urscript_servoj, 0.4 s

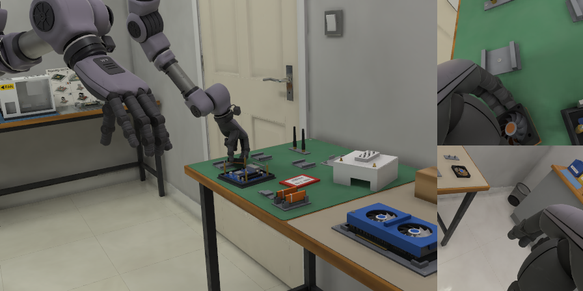R joints -14 8 119 5 -68 4, 400 -300 303, 0 0 -100, 100 0 0, 96, tips 15 -12 123, 26 105 124, 5 106 125, -16 106 122, -40 102 103. L joints -28 17 65 -10 -30 102, 133 458 25, 8 -32 -95, -14 -94 31, 40, tips 14 -19 124, 23 -73 125, 5 -74 125, -11 -40 59, -27 -38 54. Torso joints 763. Base. Camera 893 -809 475, -53 81 -26, 84 53 -7
servoj([-0.2467, 0.1357, 2.0792, 0.0930, -1.1831, 0.0705]) # right
rq_move(0) # right
set_thumb([0.015, -0.012, 0.123]) # right
set_index([0.026, 0.105, 0.124]) # right
set_middle([0.005, 0.106, 0.125]) # right
set_ring([-0.016, 0.106, 0.122]) # right
set_little([-0.040, 0.102, 0.103]) # right
servoj([-0.4934, 0.2896, 1.1283, -0.1680, -0.5216, 1.7726]) # left
rq_move(150) # left
set_thumb([0.014, -0.019, 0.124]) # left
set_index([0.023, -0.073, 0.125]) # left
set_middle([0.005, -0.074, 0.125]) # left
set_ring([-0.011, -0.040, 0.059]) # left
set_little([-0.027, -0.038, 0.054]) # left
set_torso([0.763])
set_base([0.000, 0.000, 0.0000])

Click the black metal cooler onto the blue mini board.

servoj([-0.2466, 0.1367, 2.0792, 0.0935, -1.1831, 0.0710]) # right
servoj([-0.5911, 0.3096, 1.3507, -0.1669, -0.6528, 1.7752]) # left
rq_move(190) # left
set_thumb([0.020, -0.060, 0.109]) # left
set_index([0.021, -0.051, 0.119]) # left
set_middle([0.005, -0.053, 0.117]) # left
set_ring([-0.011, -0.041, 0.057]) # left
set_little([-0.027, -0.039, 0.051]) # left
set_base([0.000, 0.000, 0.0001])
